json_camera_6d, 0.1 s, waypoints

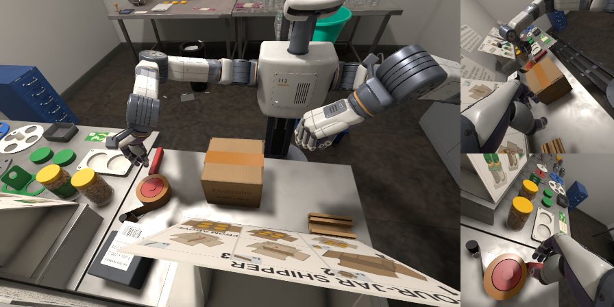R -285 30 659, 13 74 66, -91 -18 38, 16, tips 15 31 124, 21 62 125, 4 63 125, -12 63 122, -28 65 109. L 202 -23 509, 5 64 77, 99 6 -11, 21, tips 15 -22 124, 15 -72 125, 6 -43 75, -10 -40 66, -21 -39 60. Base. Camera 635, -5 -64 -76
{"right": {"position": [-0.285, 0.030, 0.659], "rotation": [-0.402, 0.652, -0.643, -0.906, -0.181, 0.382], "gripper": 0.016, "thumb": [0.015, 0.031, 0.124], "index": [0.021, 0.062, 0.125], "middle": [0.004, 0.063, 0.125], "ring": [-0.012, 0.063, 0.122], "little": [-0.028, 0.065, 0.109]}, "left": {"position": [0.202, -0.023, 0.509], "rotation": [0.119, -0.768, 0.629, 0.992, 0.060, -0.115], "gripper": 0.021, "thumb": [0.015, -0.022, 0.124], "index": [0.015, -0.072, 0.125], "middle": [0.006, -0.043, 0.075], "ring": [-0.010, -0.040, 0.066], "little": [-0.021, -0.039, 0.060]}, "base": [0.000, 0.000, 0.000]}

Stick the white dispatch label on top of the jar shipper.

{"right": {"position": [-0.286, 0.035, 0.651], "rotation": [-0.487, 0.605, -0.630, -0.861, -0.212, 0.462], "gripper": 0.015, "thumb": [0.015, 0.031, 0.124], "index": [0.021, 0.062, 0.126], "middle": [0.004, 0.063, 0.125], "ring": [-0.012, 0.063, 0.122], "little": [-0.028, 0.065, 0.109]}, "left": {"position": [0.202, -0.022, 0.509], "rotation": [0.119, -0.769, 0.629, 0.992, 0.060, -0.114], "gripper": 0.020, "thumb": [0.015, -0.022, 0.124], "index": [0.016, -0.072, 0.125], "middle": [0.006, -0.043, 0.075], "ring": [-0.010, -0.040, 0.067], "little": [-0.021, -0.039, 0.060]}, "base": [0.000, 0.000, 0.000]}
